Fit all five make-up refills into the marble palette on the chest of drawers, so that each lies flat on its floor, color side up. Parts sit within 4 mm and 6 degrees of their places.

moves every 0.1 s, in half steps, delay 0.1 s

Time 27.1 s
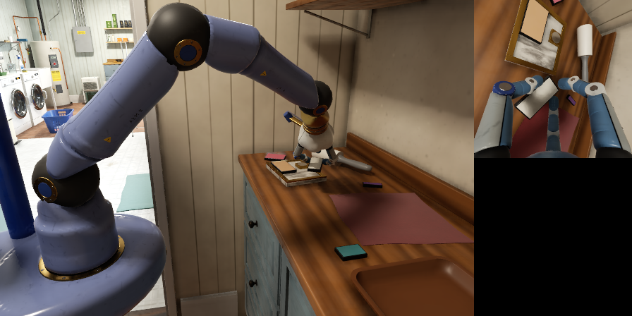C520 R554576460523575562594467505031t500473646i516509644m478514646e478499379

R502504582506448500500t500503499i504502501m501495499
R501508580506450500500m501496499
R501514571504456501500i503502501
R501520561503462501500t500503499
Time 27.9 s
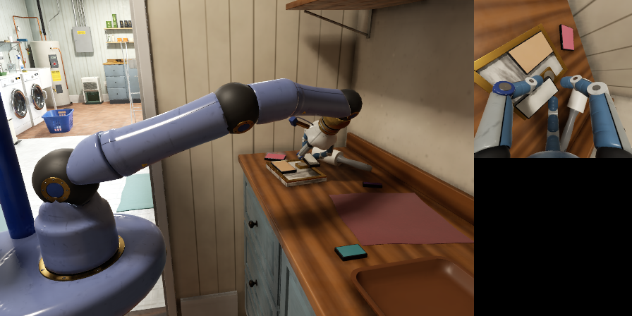C520 R554583487481572567575467557035t500473646i519511645m476514646e498530401

R502506499
R501502497
hold
R500500500
hold
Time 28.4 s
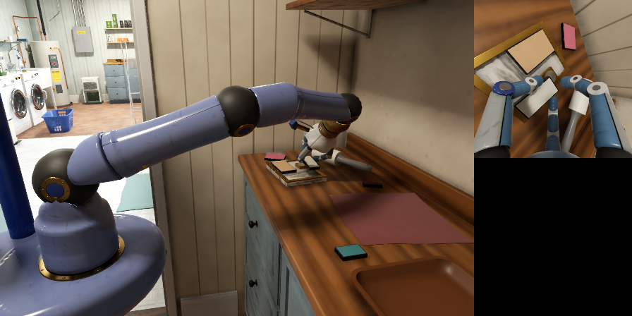C520 R554585488481572567575467557035t500473646i519511645m476514646e498532402

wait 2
R500506500499494498500
R499512503501490496500
R499518503
R499518503499498498500
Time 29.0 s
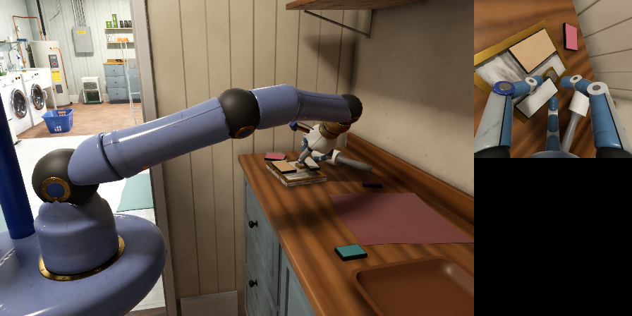C520 R554586488480572566573466559035t500473646i519511645m476514646e498533403

R500518500
R500516500
R503508497
R505502496
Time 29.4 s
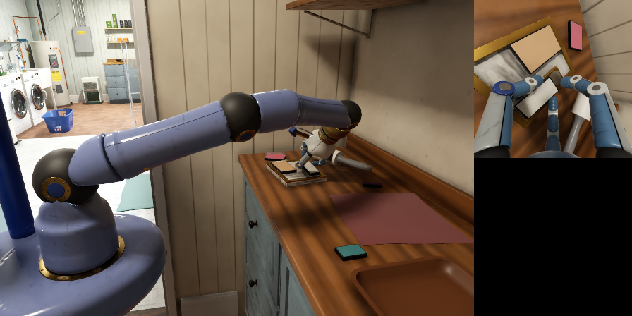C520 R554590488480572566571465561035t500473646i519511645m476514646e499535403

R507500496
R505500496m503497499
hold
Rt500502499m503498499
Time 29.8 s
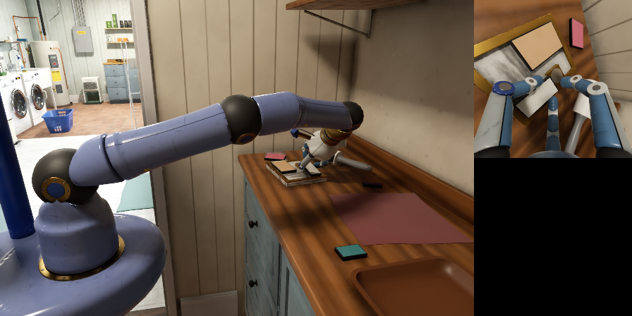C520 R555591487479572566571465561035t500473646i519511645m476514646e499536404

Rt500501500m501499500
Rt500499500m499500500
Rt500499500i501501500
Rt500498500i502501500m498501500
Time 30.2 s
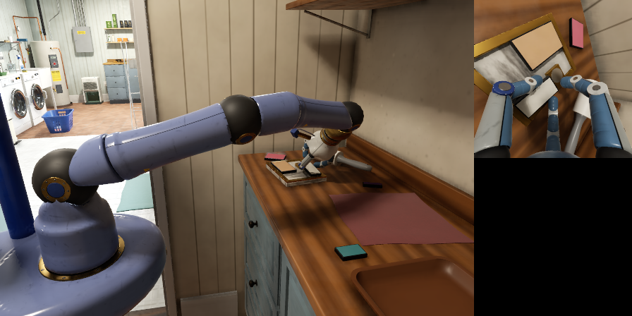C520 R555591487480572566572465561036t500472646i519511645m476514647e499536404

hold
hold
Ri504502501
hold
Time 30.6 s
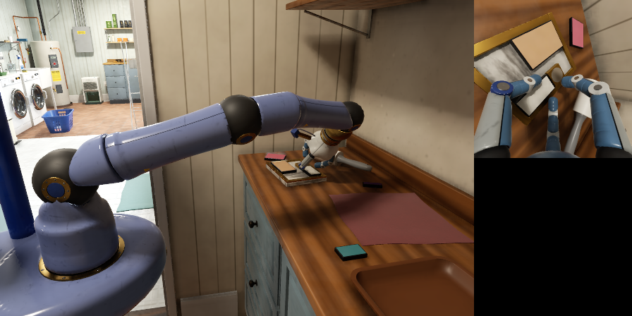C520 R555591487480573566571465561040t500470646i521512645m474515647e499536404

R500498500i504502501
Ri503502501
hold
R500498500
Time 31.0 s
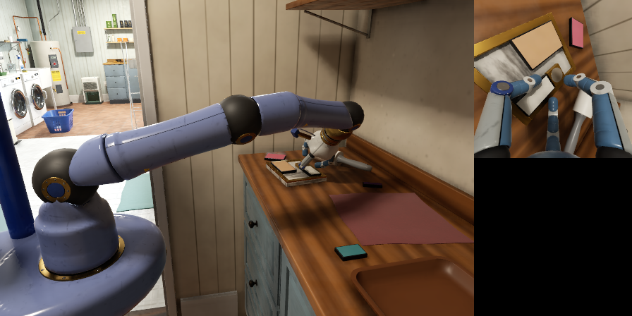C520 R555590487480572566571465561042t500470646i525514646m474515647e499536404

hold
R500496500
hold
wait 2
R499484498
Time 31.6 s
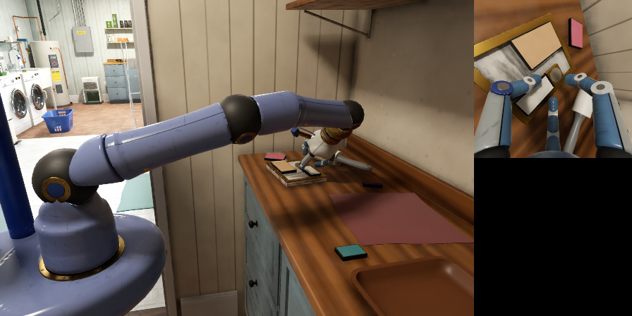C520 R555590487480572566571465561043t500470646i526515647m474515647e499536404

R500466494500502500500
R499450473500512500500
R497448448498526501500e479418418
R495456417498540501500
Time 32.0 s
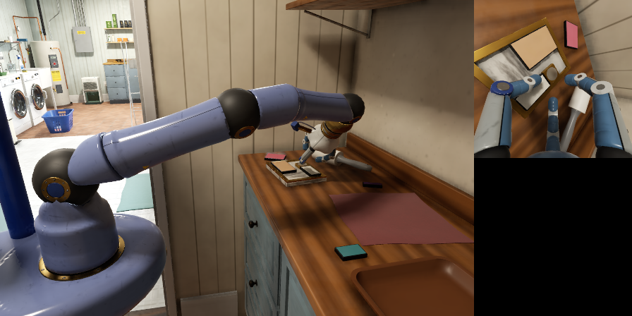C520 R555584485482573566574465558044t500470646i526515647m474515647e498530401

R496470400498548501500t500499500m499500500
R496482394498552501500i501500500
R495490392496552501500
R495494392496552501500
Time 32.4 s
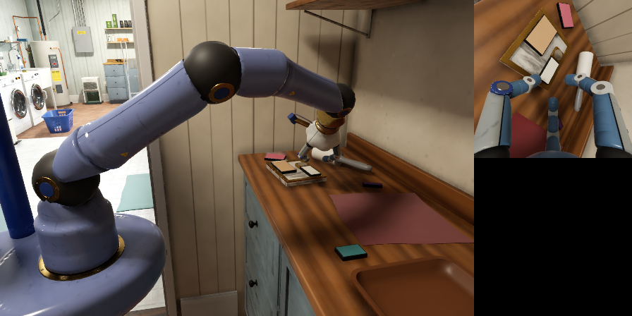C520 R555577466506573568589465530044t500470646i526515647m473515647e487509379

R495496392496552501500t500499500i501501500
R495498392497552503500
R498500393497552503500
R498500393497554503500
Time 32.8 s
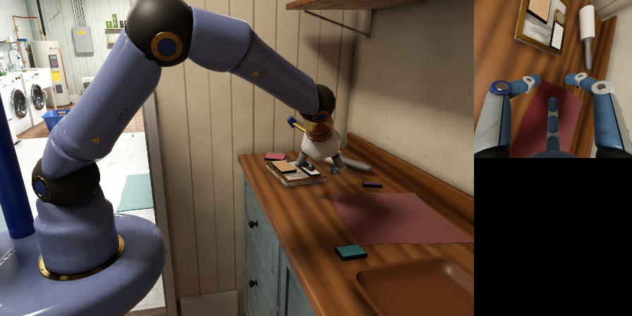C520 R555576442530575559594466495046t500469647i527516647m473515647e472495369

R498502393497554503500m499501500
R498504393497554503500
R500506392497552503500
R498508393497552503500
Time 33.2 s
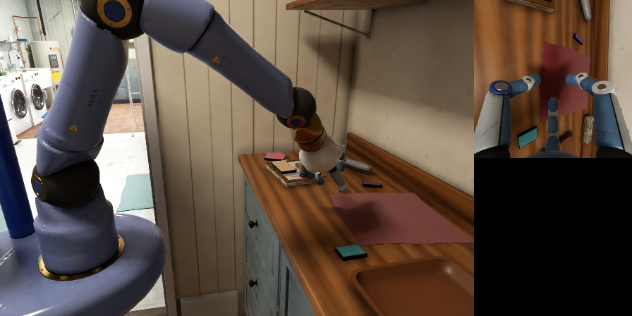C520 R555577418549576542585468459047t500468647i527516647m472516647e459486369

R498512395497552503500t500499500
R498520408497548503500
R498526425499540503500
R500534449498526501500
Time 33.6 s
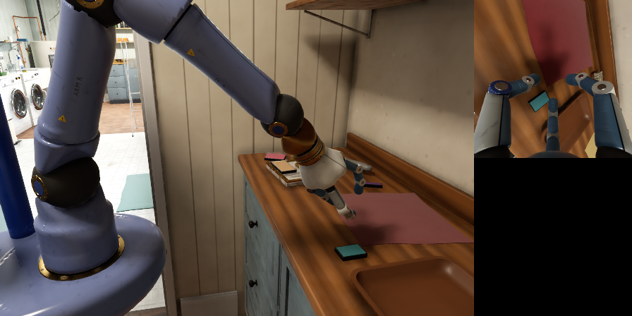C520 R554579398559577523567468433047t500468647i527516647m472516647e453482374

R499538473498514501500
R499532492
R499520498
R500508500
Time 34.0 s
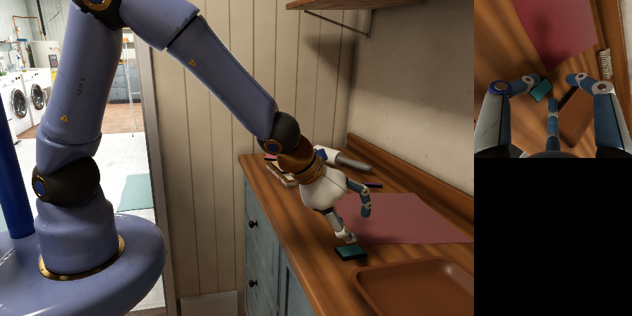C520 R554586388562578513555469423048t500468647i527516647m472516647e456483374

R500504500
hold
R500500500
hold
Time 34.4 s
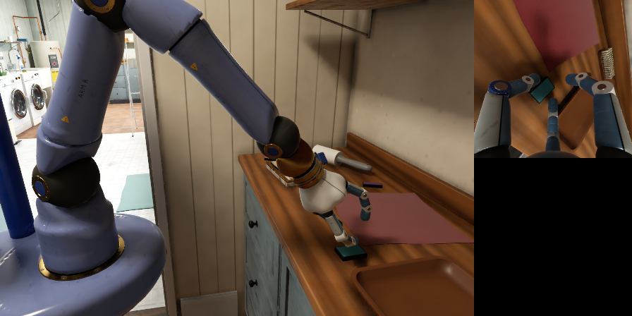C520 R554588388562578513556468423048t500468647i527516647m472516647e456484373

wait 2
R506504498
R511508496
R518512492
R522516490
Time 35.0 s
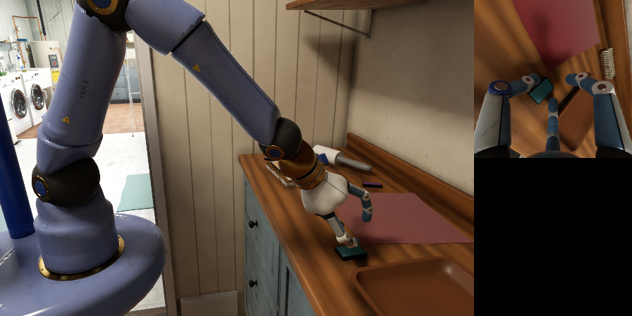C520 R555589388562578513556469423048t500468647i527516647m472516647e458485373

R521520493
R517522494
R509522497
R502520499
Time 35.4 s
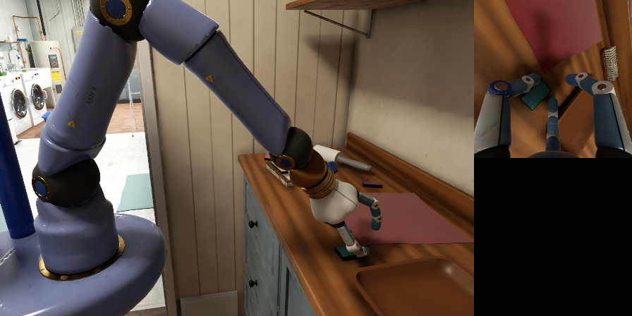C520 R560593386562578513556469423048t500468647i527516647m472516647e463488371

R498516501
R500512500t500503500i498498500m503498500
R500508500t500505500i496497500m504497500
R500504500m504497500
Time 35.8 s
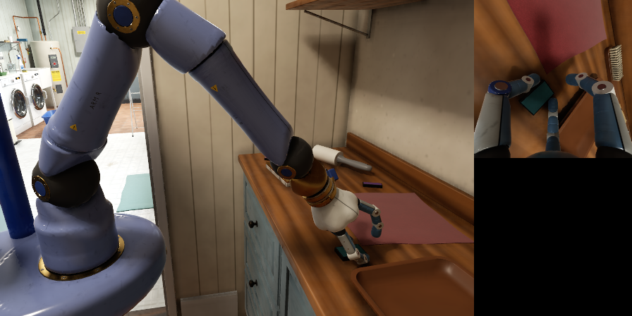C520 R560596386562578513556468423047t500468646i527516647m472516647e465490369

Rt500504500i496498500m504498500
Ri497498499m504498499
Rt500505498i493497497m507495497
R499504498t500505498i493497497m508494496
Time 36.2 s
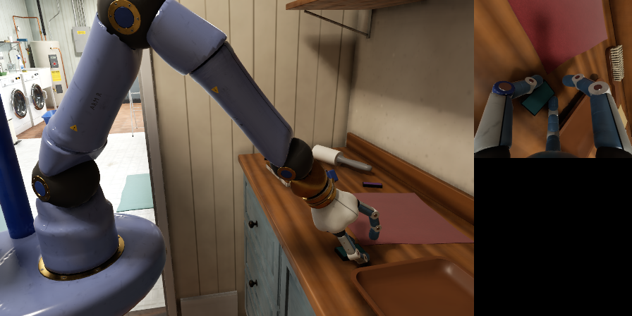C520 R560597386562578513556469423038t500473647i523513646m476515647e465490369

Rt500507498i493496498m508493497
Rt500505499i497498500m506493498
Rt500506498i498499499m506492497
Rm506491497
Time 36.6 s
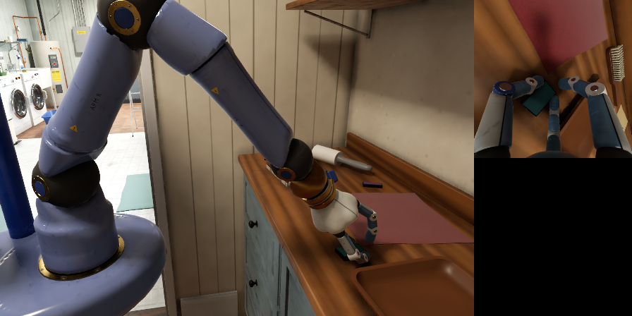C520 R560597386562578513556469423030t500474646i516509644m478515646e465490369

hold
hold
R502486499
R501468502
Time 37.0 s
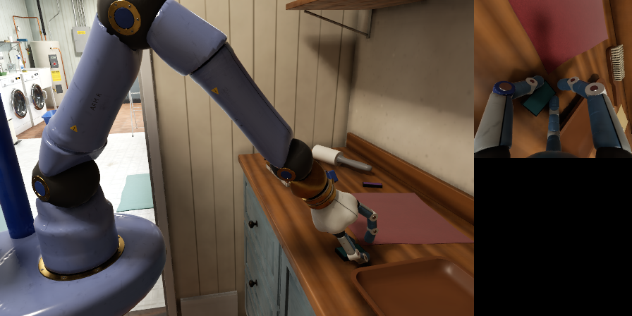C520 R560597386562578513556469423030t500474646i515509643m478515646e465490369

R498444513499498498500t500504499i501500501m505492497
R498432530t500502500i504502502m502493499
R494436563499500498500m502494499
R493448597501500496500t500504499m502494499
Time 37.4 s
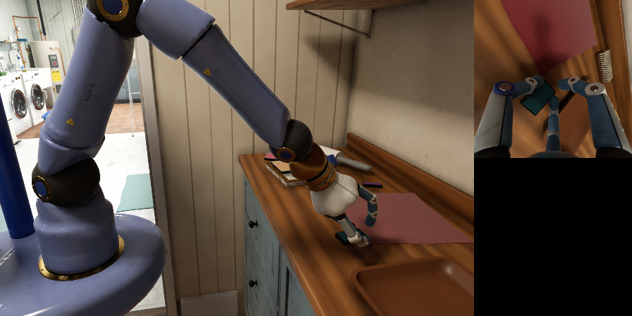C520 R560587389562577513556468424031t500473646i516509644m478514646e460485375

R491464617502498493500
R490478620
R488486622501500496500
R490488626502500493500
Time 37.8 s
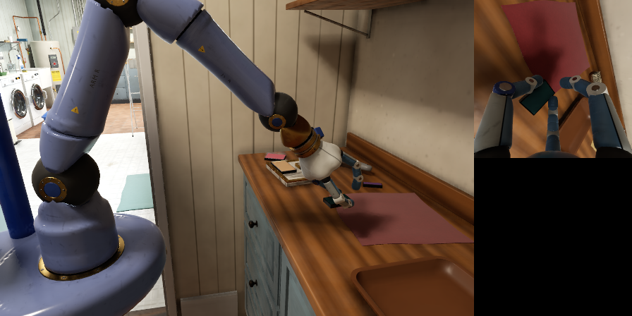C520 R558579408565575514555467424034t500473647i518511645m476514647e454482392

R490492626502498493500
R489496624502498493500
R488498627502498493500
R488498627502498493500
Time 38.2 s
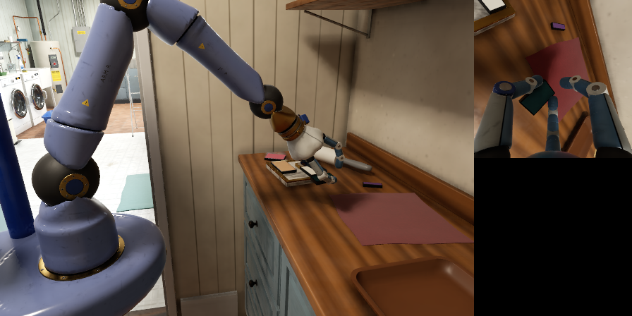C520 R557577434567572516554466423034t500473647i518511645m476513647e450484412

R487498625502498493500
R487500625502498493500
R487502625502500493500
R489504624502500493500i499499500m505494498
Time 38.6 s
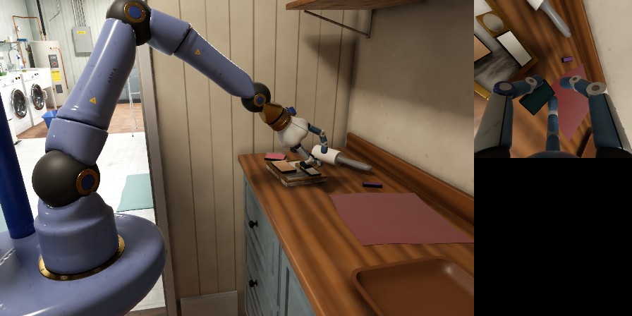C520 R555576464571569518554465423034t500473647i518511645m476513647e444491432

R489508624502498493500t500505498m506494497
R490510620502498493500t500506498i498499499m507494497
R490514607503498495500t500507498i497498499m507493497
R489518588503498495500
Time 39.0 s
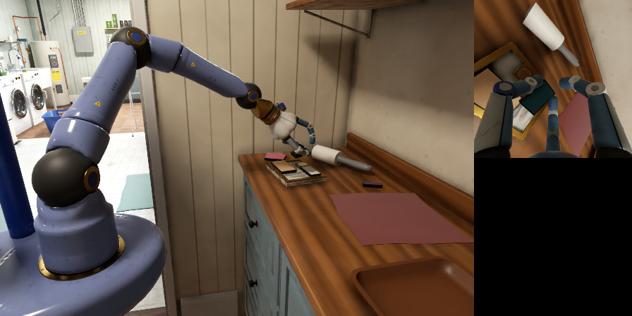C520 R553577490573565519552463423033t500473647i517510645m477514647e437505451

R494526559i498499499m507492497
R499528534
R499524515t500505499i502501501m504494498
R499514503t500503499i504503502m502495499
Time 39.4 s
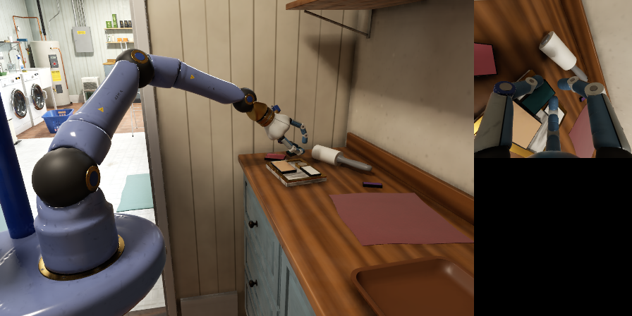C520 R552582504575564520552463423030t500473647i515508643m478514647e435516459

R500508500501500497500
hold
Rt500504498
R499498498
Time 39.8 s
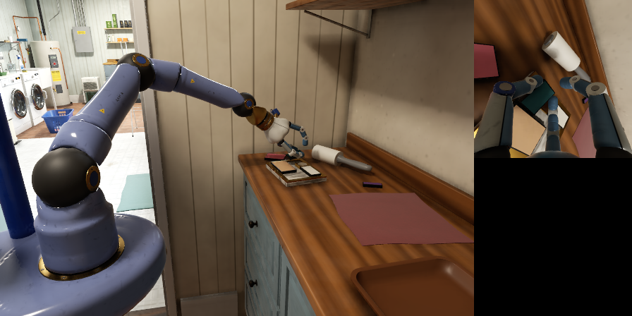C520 R552585505575563520551463423034t500473647i518511645m477513647e435518460

hold
hold
hold
R504504499499496503500
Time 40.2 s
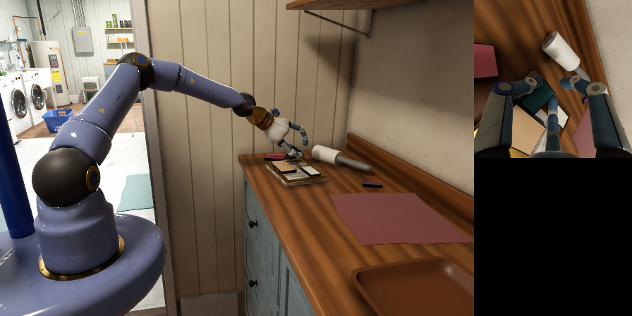C520 R552584505575563520552463423034t500473646i519511645m476513647e435517460

R506508498499494503500
R505512496498496501500
R502516499
R500518500500498500500
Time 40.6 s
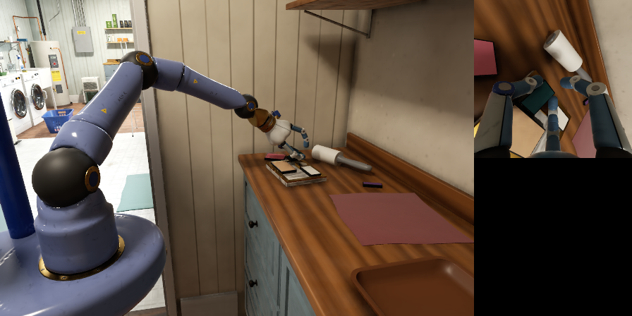C520 R552586505574563521554462425034t500473646i519511645m476513647e437517459

R500516500
R498508501
R494502502
R492498503
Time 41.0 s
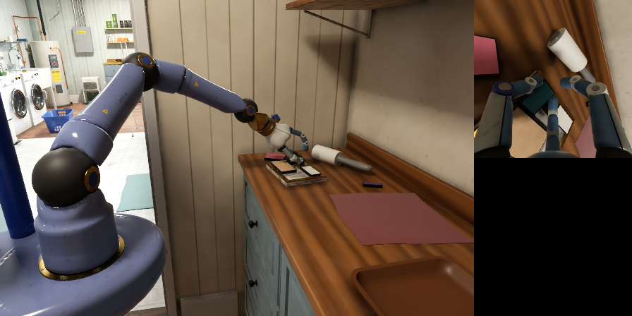C520 R552589505574563522555462425034t500473646i519511645m476513647e438517459

R494498502
hold
Rt500503500m502496499
Rt500501500m501499500
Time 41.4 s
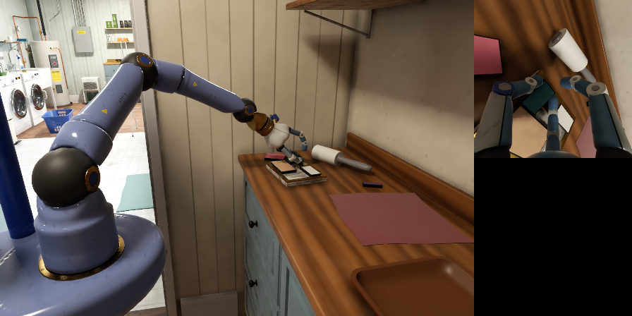C520 R551589505574563522555462425034t500473646i519511645m477514647e437517460

Rt500499500m499500500
Rt500499500i501501500m499500500
Rt500498500i502501500m498500500
Rt500497500i503502500m498500500
